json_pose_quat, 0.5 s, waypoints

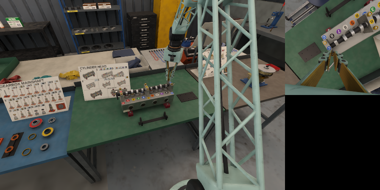R 820 -258 1017, 0 -1 -100, 64 77 -1, 12. Base. Head -16 43. Camera 59 187 1621, 70 -20 -68, -28 -96 0
{"arm": {"position": [0.820, -0.258, 1.017], "rotation": [0.001, 0.343, 0.939, -0.003], "gripper": 0.012}, "base": [0.000, 0.000, 0.000], "head": [-0.279, 0.753]}

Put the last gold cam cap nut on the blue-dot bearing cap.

{"arm": {"position": [0.820, -0.258, 1.016], "rotation": [0.002, 0.690, 0.724, -0.002], "gripper": 0.000}}
